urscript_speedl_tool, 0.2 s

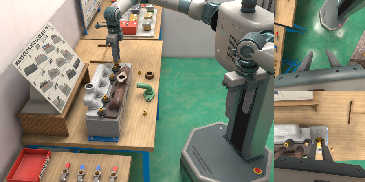R -148 806 1377, 0 100 0, 29 0 96, 20. L 324 681 765, 0 100 0, 95 0 31, 58. Base. Camera 970, -3 60 80, 100 4 0

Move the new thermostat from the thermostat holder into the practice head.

speedl(in_tool([0.000, 0.000, 0.024, 0.00, 0.00, 0.00]), a=5) # right
rq_move(255) # right
speedl(in_tool([0.000, 0.000, 0.000, 0.00, 0.00, 0.00]), a=5) # left
rq_move(140) # left
set_base([0.000, 0.000, 0.00])
